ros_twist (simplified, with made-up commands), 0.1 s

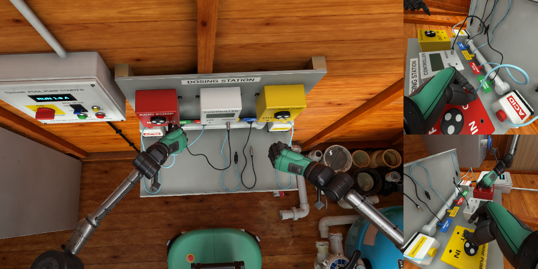R 521 -187 260, 77 0 -64, 0 100 0, 10, tips 15 29 124, 15 65 125, 6 43 74, -10 40 66, -22 39 60. L 598 163 201, 67 23 -71, -15 97 18, 0, tips 15 -35 126, 17 -51 125, 6 -45 63, -10 -43 56, -22 -42 51. Camera 333 77 1156, 26 -2 -97, -4 -100 1

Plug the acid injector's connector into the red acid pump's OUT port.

right_twist: {linear: {x: 0.005, y: -0.001, z: -0.001}, angular: {x: 0.00, y: 0.00, z: 0.00}}
right_gripper: {position: 0.011}
right_thumb: {thumb_x: 0.000, thumb_y: 0.000, thumb_z: 0.000}
right_index: {index_x: 0.000, index_y: 0.000, index_z: 0.000}
right_middle: {middle_x: 0.000, middle_y: 0.000, middle_z: 0.000}
right_ring: {ring_x: 0.000, ring_y: 0.000, ring_z: 0.000}
right_little: {little_x: 0.000, little_y: 0.000, little_z: 0.000}
left_twist: {linear: {x: -0.031, y: -0.008, z: -0.004}, angular: {x: 0.00, y: 0.00, z: 0.00}}
left_gripper: {position: 0.000}
left_thumb: {thumb_x: 0.000, thumb_y: 0.000, thumb_z: 0.000}
left_index: {index_x: 0.000, index_y: 0.000, index_z: 0.000}
left_middle: {middle_x: 0.000, middle_y: 0.000, middle_z: 0.000}
left_ring: {ring_x: 0.000, ring_y: 0.000, ring_z: 0.000}
left_little: {little_x: 0.000, little_y: 0.000, little_z: 0.000}
